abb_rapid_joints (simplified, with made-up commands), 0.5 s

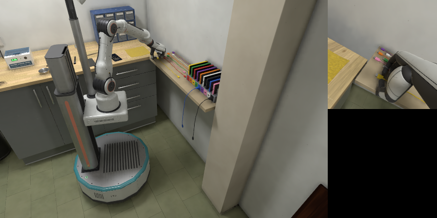R joints -50 13 107 -43 31 56, 496 479 903, 0 16 -99, 96 28 5, 8, tips 24 45 153, 25 87 156, 9 61 104, -14 58 93, -30 56 83. Torso joints 394. Base. Camera 232 -1282 1728, 14 78 -61, 98 -18 -1
MoveAbsJ [-50.5,12.7,107.0,-43.0,30.7,56.0], v10, fine, tool0;
g_MoveTo 7.8;
Set_thumb [24.5,45.2,153.5];
Set_index [25.2,87.3,155.7];
Set_middle [8.7,61.4,103.8];
Set_ring [-14.0,57.6,92.7];
Set_little [-29.8,55.8,83.5];
Set_torso [394.4];
Set_base [0.0,0.0,0.0];

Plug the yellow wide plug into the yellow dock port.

MoveAbsJ [-50.5,12.6,107.0,-43.2,30.7,56.2], v10, fine, tool0;
g_MoveTo 1.1;
Set_thumb [24.0,50.4,154.8];
Set_index [25.4,83.0,157.0];
Set_middle [8.8,61.6,105.6];
Set_ring [-14.1,56.6,93.6];
Set_little [-30.0,55.1,84.6];
Set_base [0.1,0.1,0.0];
